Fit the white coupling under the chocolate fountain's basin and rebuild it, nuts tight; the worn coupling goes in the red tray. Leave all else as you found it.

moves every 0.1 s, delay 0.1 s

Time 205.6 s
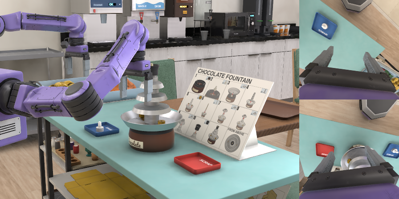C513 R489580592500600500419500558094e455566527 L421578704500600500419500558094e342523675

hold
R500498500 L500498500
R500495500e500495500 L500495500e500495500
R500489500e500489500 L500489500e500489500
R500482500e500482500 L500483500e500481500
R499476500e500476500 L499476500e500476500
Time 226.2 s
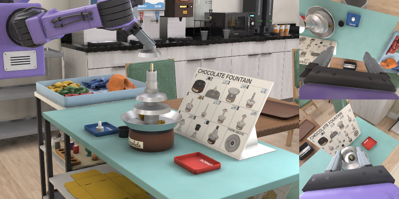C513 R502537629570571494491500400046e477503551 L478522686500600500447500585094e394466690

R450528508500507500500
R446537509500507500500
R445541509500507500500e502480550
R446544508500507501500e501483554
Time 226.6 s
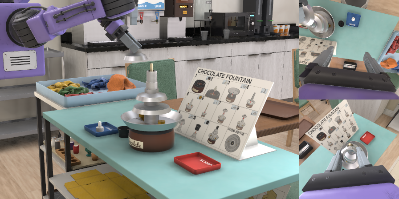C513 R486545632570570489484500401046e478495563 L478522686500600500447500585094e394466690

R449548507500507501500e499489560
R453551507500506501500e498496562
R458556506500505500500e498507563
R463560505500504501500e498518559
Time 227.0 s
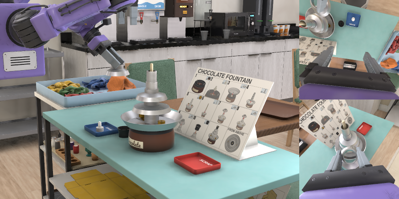C513 R470561634569570483476500403046e478493583 L478522687500600500447500585094e394466689

R470563504500503501500e498531554
R477566503500502501500e499538546
R484568502e500547536
R490570501501501501500e500552527
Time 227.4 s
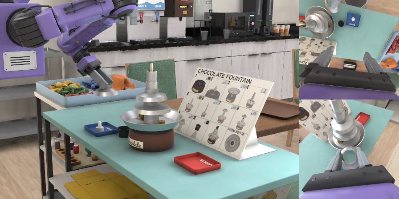C513 R461582636568570480473499404046e477503600 L478522687500600500447500585094e394466689

R494570501e500558518
R497570500e499558512 Le500500500
R499566500e497555507
R500560499e495549504
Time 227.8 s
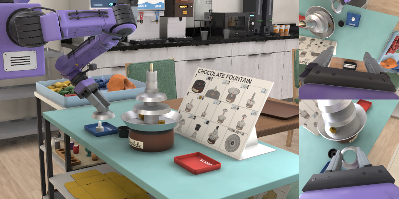C513 R459605636568571480471500404046e477522605 L478522687500600500447500585094e394466689

R500547500e495538502
R500533500e496527500
R500518500
hold
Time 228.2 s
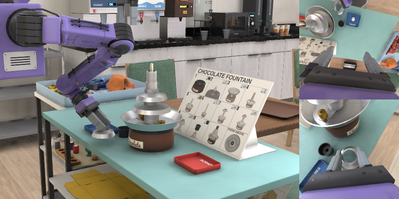C513 R459620636568571480472500404046e475532606 L478522687500600500447500585094e394466689

hold
hold
hold
R500503500
R500507500
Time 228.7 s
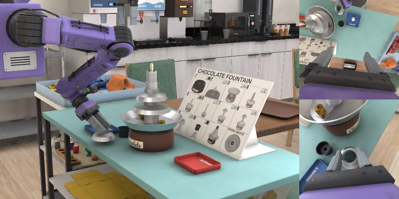C513 R459621636568571480472500404046e475532606 L478522687500600500447500585094e394466689

R500511500
R500513500
R500511500
R500509500500500500525
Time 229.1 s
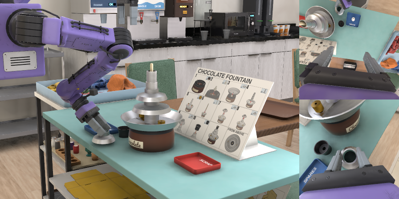C513 R459624636568571480472500404046e475535606 L478522687500600500447500585094e394466689

R500505500
hold
hold
hold
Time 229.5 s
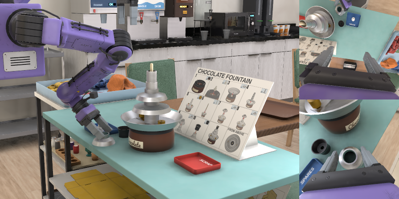C513 R459626636568571480472500404071e474536607 L478522687500600500447500585094e394466689

hold
R496496501e500500500
R491490502e498498504
R482481505e496490512
R477472507e494483518
R482465506500499500500e497476514
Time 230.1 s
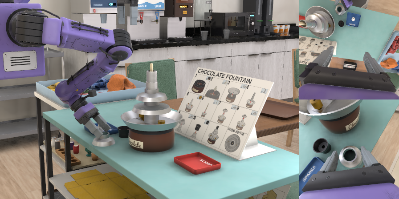C513 R455622637567571480472500404071e473533609 L478522686500600500447500585094e394466689

R494460503500498499500e503472503
R513457498499497500500
R529454494499496500503
R540451491500495500500e521463453
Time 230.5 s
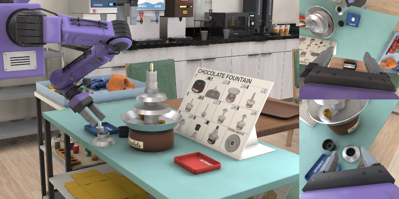C513 R454610638568571482475500403071e476523607 L478522687500600500447500585094e394466689

R544449490500494499500e520465444
R545448490500494499500e518470435
R546448490500494499500
R546448490500494499500
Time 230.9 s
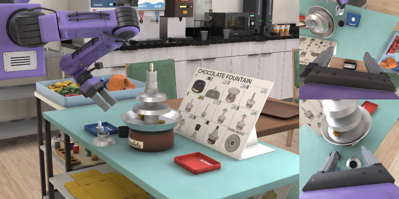C513 R468593635569571487481500402074e482513587 L478522687500600500447500585094e394466690

R547448490500494499500e501482432
R546449490499494499503e497487434
R544451490499495499500
R539459491500495499500
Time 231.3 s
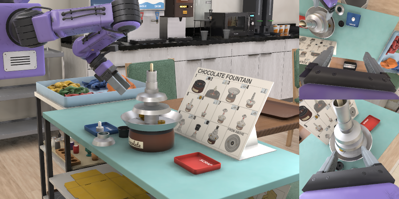C513 R483577632570571491488500401077e482508565 L478522686500600500447500585094e394466690

R533469493
R524484495500498500500
R518496497
R511502499
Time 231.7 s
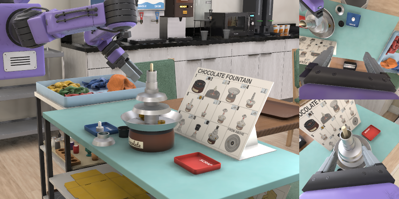C513 R493567630570571494492500400077e480507555 L478521686500600500447500585094e394466689

R506504500
hold
hold
hold
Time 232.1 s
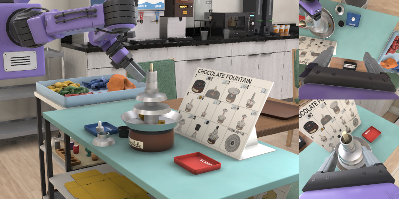C513 R495568629570571494492500400077e480508555 L478522687500600500447500585094e394466689

R503503500
R507507499
R514514499
R520520498e500515495
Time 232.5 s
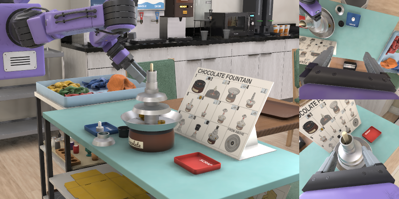C513 R497570629570571494491500400077e480509554 L478522687500600500447500585094e394466689

R522522498
R521521498500499499500
R517516499
R512512499
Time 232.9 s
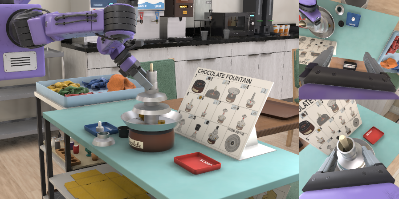C513 R504577629570571494492500400077e480513553 L478522686500600500447500585094e394467689

R507507499
hold
hold
R500500500500500500465
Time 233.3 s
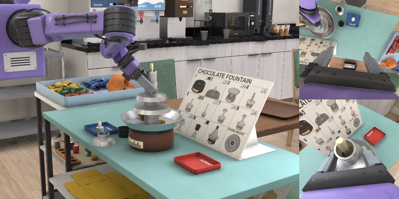C513 R506579628571570494492500400077e480514553 L478522687500600500447500585094e394467689

hold
hold
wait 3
R499494500
R499486500
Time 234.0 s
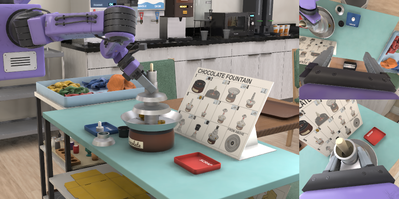C513 R506579628571571494492500400052e480514553 L478522686500600500447500585094e394467689

R500474500
R500464500
R500456500e496487491
R499450501
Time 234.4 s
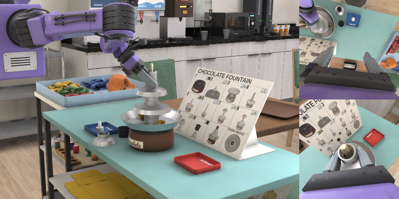C513 R506571628571571494492500400052e479510551 L478522686500600500447500585094e394467689

R500442500
R500435500
R500430499e492475494
R499430498500501500500
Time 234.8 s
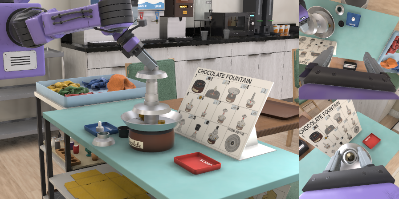C513 R506552628571571495492500400052e476503548 L478522686500600500447500585094e394466689

R500438492500503500500
R501450485500506500500
R502472474500510500500
R502496464500513500500
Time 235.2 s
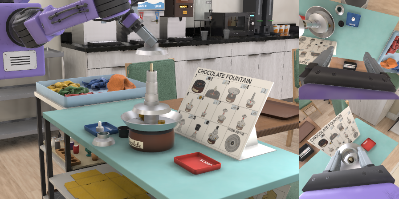C513 R506533626570571492489500401052e473497546 L478522687500600500447500585094e394466690

R502521456500515500500
R502538452500516500500e492522474
R502549451500517500500e492528474
R502554451499518500500
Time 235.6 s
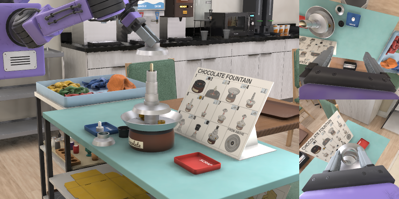C513 R507539612568571481473501404052e470502537 L478522686500600500447500585094e394466690

R502555452499518500500
R501555452499517500500
R500555452500517500500
R500556451500517500500
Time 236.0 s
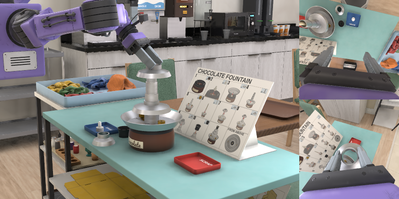C513 R507557596563571468455500411052e467511529 L478522687500600500447500585094e394466689

R500555451500517500500
R500555452500516500500
R500555453500516500500
R500555454500516500500
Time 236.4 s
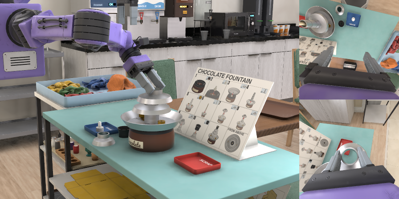C513 R508575580556571457439500421052e462518523 L478522686500600500447500585094e394466689

R500557457500515500500
R500560461500514500500
R499563468500511500500
R499565474500509500500
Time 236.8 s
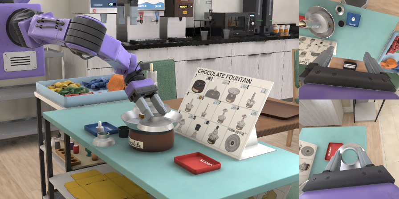C513 R508594566548570448426500433052e461521522 L478521686500600500447500585094e394466689

R499563482500506500500e518507520
R499558489e520508523
R499546495e517509521
R499532499e513506517
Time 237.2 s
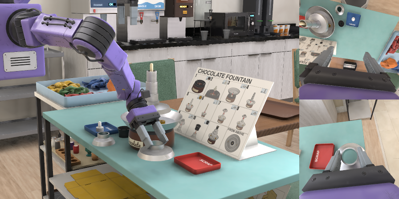C513 R508614560544570444421500438052e467523529 L478522686500600500447500585094e394467689

R499518501e508504511
Re504502506
hold
hold
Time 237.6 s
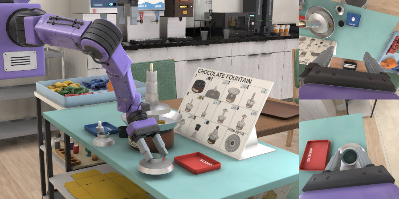C513 R508621560544570444422500438052e469524532 L478522686500600500447500585094e394466689

R500499500
hold
R500501500
R500504500
R500509500
R500512500
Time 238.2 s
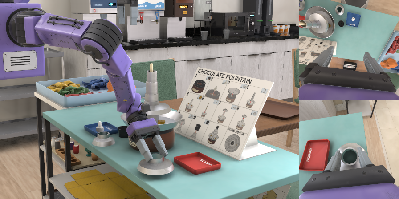C513 R508621560544570444422500438052e470524533 L478522686500600500447500585094e394466689

R499512501
R499510500
R499507500500501500524
hold
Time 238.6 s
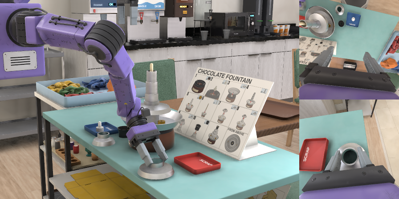C513 R508625560544570444422500438052e471525535 L478522686500600500447500585094e394466689

hold
hold
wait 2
R497495504
R493489509
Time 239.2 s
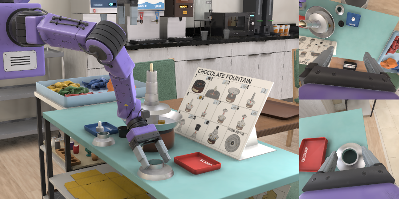C513 R508626560544570444421500439076e471525535 L478522686500600500447500585094e394466689

R486477519
R479466527e499493497
R473457534e501491500
R470451539e504491505
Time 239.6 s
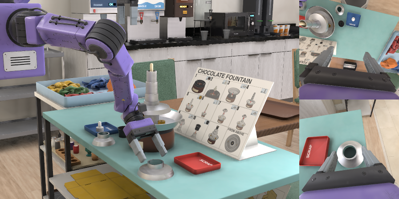C513 R503618566544570444421501439076e471523535 L478522686500600500447500585094e394466689

R469449543499498500500e509487513 Le501500500
R470448545499496500500
R473450549499491500500
R477451553499487499503
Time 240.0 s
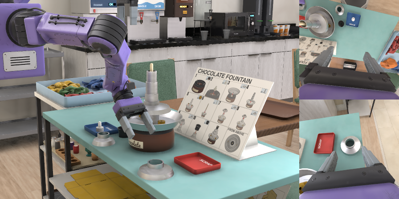C513 R493602580545570445423501436076e474519540 L478522686500600500447500585094e394466689

R481455559498480498500e518477544
R486457563498475498500e516476545
R491461568498469497500e513482543
R494464570498464497503e509488538
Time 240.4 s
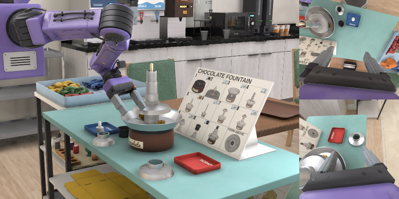C513 R488587599558569456439501421079e480511554 L478522687500600500447500585094e394466689

R497469571498462496500e507495532
R501474567498463496500e505502522
R510486555499469497500e503510508
R519499541499476498500e501515500
